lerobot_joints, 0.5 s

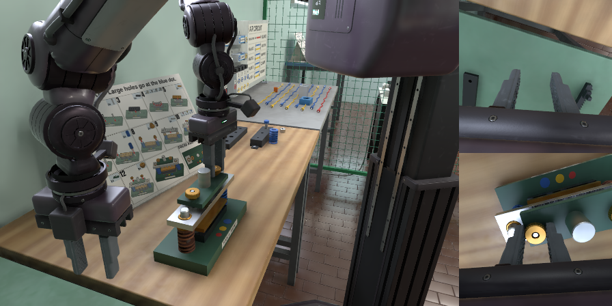R joints 98 17 -120 117 -62 -5 49, 335 -44 131, 0 0 -100, 66 75 0, 27. L joints 98 25 -130 80 -54 12 -143, 540 182 101, 0 0 -100, -94 35 0, 38. Torso joints 818. Base. Camera 422 571 427, -17 -90 -39, -98 19 0
{"right_j1.pos": 98.5, "right_j2.pos": 16.8, "right_j3.pos": -119.8, "right_j4.pos": 117.5, "right_j5.pos": -61.8, "right_j6.pos": -5.2, "right_j7.pos": 48.7, "right_grip.pos": 24, "left_j1.pos": 97.6, "left_j2.pos": 24.9, "left_j3.pos": -129.9, "left_j4.pos": 80.2, "left_j5.pos": -54.4, "left_j6.pos": 12.4, "left_j7.pos": -143.5, "left_grip.pos": 35, "t1.pos": 817.5, "forward.pos": 0.0, "left.pos": 0.0, "turn_left.pos": 0.0}

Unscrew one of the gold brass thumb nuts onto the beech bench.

{"right_j1.pos": 105.7, "right_j2.pos": 12.5, "right_j3.pos": -126.5, "right_j4.pos": 118.4, "right_j5.pos": -53.9, "right_j6.pos": -1.0, "right_j7.pos": -10.6, "right_grip.pos": 15, "left_j1.pos": 97.9, "left_j2.pos": 25.1, "left_j3.pos": -129.8, "left_j4.pos": 80.4, "left_j5.pos": -54.7, "left_j6.pos": 12.6, "left_j7.pos": -143.5, "left_grip.pos": 35, "t1.pos": 814.4, "forward.pos": -0.1, "left.pos": 0.0, "turn_left.pos": 0.0}
